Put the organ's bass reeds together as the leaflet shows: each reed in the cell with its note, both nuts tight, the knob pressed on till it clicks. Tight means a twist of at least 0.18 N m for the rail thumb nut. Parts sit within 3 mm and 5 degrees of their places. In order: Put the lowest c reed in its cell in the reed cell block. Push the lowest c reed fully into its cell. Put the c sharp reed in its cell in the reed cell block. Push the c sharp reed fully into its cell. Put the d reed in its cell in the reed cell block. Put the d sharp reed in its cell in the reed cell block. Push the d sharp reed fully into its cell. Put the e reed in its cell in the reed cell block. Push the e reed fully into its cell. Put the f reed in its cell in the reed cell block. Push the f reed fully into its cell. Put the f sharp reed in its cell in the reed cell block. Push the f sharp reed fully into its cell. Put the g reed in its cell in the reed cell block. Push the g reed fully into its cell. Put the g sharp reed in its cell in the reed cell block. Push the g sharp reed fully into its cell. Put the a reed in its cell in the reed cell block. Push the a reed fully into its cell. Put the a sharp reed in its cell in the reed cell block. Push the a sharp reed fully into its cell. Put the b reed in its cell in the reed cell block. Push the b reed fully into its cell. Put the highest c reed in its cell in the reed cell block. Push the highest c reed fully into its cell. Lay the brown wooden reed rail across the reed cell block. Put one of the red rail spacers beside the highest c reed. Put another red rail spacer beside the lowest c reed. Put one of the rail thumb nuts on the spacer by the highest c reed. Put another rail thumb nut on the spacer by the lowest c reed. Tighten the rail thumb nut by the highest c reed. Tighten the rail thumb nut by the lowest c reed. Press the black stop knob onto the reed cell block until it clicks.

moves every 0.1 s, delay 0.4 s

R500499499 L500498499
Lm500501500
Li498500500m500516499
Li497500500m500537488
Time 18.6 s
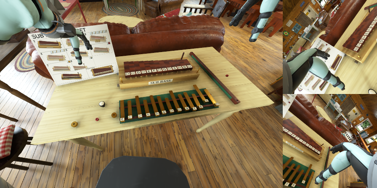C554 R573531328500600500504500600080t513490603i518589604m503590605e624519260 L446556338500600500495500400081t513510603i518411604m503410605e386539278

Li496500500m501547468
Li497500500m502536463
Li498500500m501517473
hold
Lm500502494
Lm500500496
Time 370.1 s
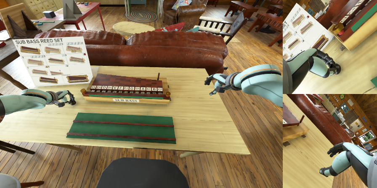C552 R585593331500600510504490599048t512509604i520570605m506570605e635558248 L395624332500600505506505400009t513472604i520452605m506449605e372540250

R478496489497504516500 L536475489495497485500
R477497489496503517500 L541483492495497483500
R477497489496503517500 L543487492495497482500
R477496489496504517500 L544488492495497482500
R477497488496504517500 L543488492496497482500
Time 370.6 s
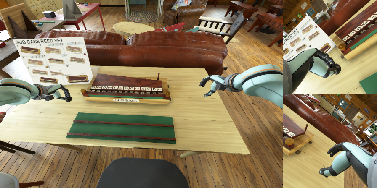C552 R576592326479598506511497599049t512509604i520570605m506571605e635559248 L403606326512599503509502400009t513472604i520452605m504450605e373528242

R477497489497503517500 L542489492496496482500
R477498491497503517500 L542491492495496482500
R477499492496504517500 L541492493495497482500
R477500493496504517500e495522501 L541494494496497482500
R477501494497504516500e493526501 L540495494496497482500
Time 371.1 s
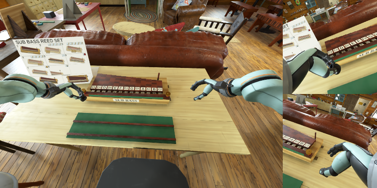C552 R563591321452588501517508598049t512509604i520570605m506571605e635562247 L425600322540591497513491401009t513472604i520452605m504450605e373528244

R477502495497503516500 L540496494496497482500e501514518
R477502496497503517500 L539497495496496482500t500485495i498508497m501507497
R477503496496504517500 L539499494495496482500
R476504496496504517500 L539500495495497482500
R475503497497504517500 L540499495496497483500
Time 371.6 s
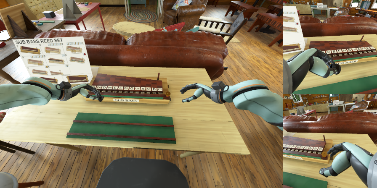C552 R548591317425566500520522596049t512509604i520570605m506571605e633572247 L451596319571570493514476404009t513472604i520452605m504450605e372534250

R476503498497504516500 L539499495496496483500
R476503497497504516500 L539499495496496482500
R476503496497504517500 L540499494496496482500
R476503496497504517500 L540499494496496482500
R477504496496503516500 L537499495496496483500e527568501
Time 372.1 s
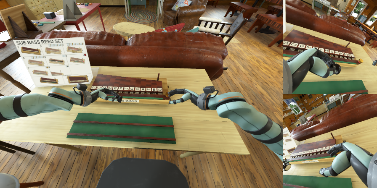C552 R534593315408539502517535592049t512509604i520570605m506571605e626588247 L474595317590542494510464407009t512472604i520452605m506449605e374550261

R481502497497503513500 L529499496497497487500t503485495m499508496e527560495
R486501498498502509500 L521499497498498491500e523542494
R492500498499501505500 L514498497499499494500e516524495
R496500498500501503500 L507499498499499496500e510514496
Le504507498
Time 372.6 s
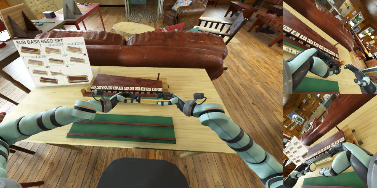C552 R521594314401510507511546588049t512509604i520570605m506571605e613606243 L496594315599510498503454411009t511472604i520452605m506449605e384582266

L501499499
hold
hold
hold
hold
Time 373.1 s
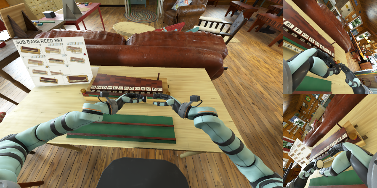C552 R517594314400502509509548587049t512509604i520570605m506571605e607611241 L501594315600502500501452412009t512472604i520452605m505449605e392596264

L499499498
R499498499
hold
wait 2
R492498499500501500500t500501500i500498500m500498500
R484498499
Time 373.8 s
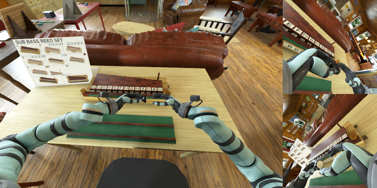C552 R517594314400502509509548587049t512509604i520570605m506571605e607611241 L501594314600502500501452412009t512472604i520452605m505449605e392596263

R482498499500502499500
R484498499
R486498499
R489499499
R494499499
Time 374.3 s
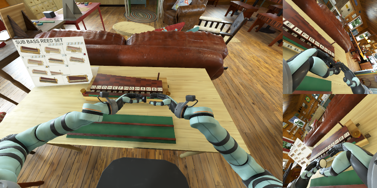C552 R513594314401503510510548587047t512509604i520569605m506569605e603614242 L501594314600502500501452412009t512472604i520452605m505449605e392596263

hold
hold
Rt500503500i500497500m500497500
Rt500505500i500495500m500495500
Rt500505500i500495500m500495500
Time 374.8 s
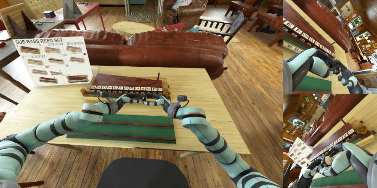C552 R507594314401503511511548587046t512509604i520568605m506569605e596617244 L501594314600502500501452412009t512472604i520452605m505449605e392596263

Rt500505500i500495500m500495500
Rt500504500i500496500m500495500
Rt500504500i500496500m500495500
Rt500504500i500496500m500495500
Rt500504500i500496500m500494500
Rt500504500i500496500m500500499
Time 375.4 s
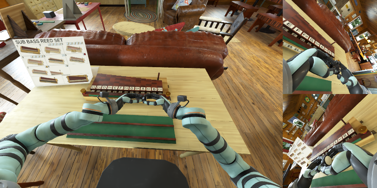C552 R507594314401503511511548587035t513515604i520562605m506563605e596617244 L501594314600502500501452412009t512472604i520452605m505449605e392596263

R500498499i500499500m500497499
Rt501512498i499495499m499493498
Rt502518495i499492498m499489497
Rt501514496i499493498m500492497
Rt501515496i499491498m500490497
